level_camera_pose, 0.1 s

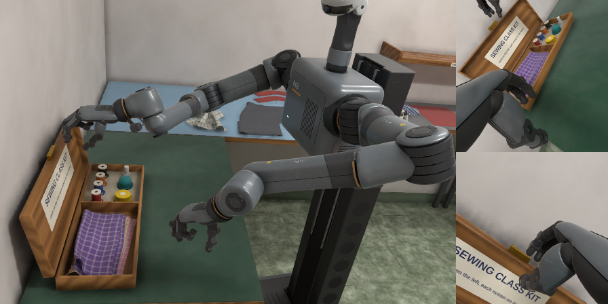R -347 551 968, -47 88 -5, -88 -47 -11, 34, tips 17 22 124, 26 72 125, 6 72 125, -13 40 67. L 0 663 742, 0 100 0, 88 0 -47, 59, tips 17 -9 123, 27 -85 124, 6 -85 124, -13 -40 67. Camera 1625, 6 48 87, 99 -12 0
R413638492453588495412453489034t500500500i500500500m500500500r500500500 L500666435500600500588500453059t500500500i500500500m500500500r500500500

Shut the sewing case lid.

R411638491455589495412454489034i500499500r500500501 L500666435500600500588500453060m500499500
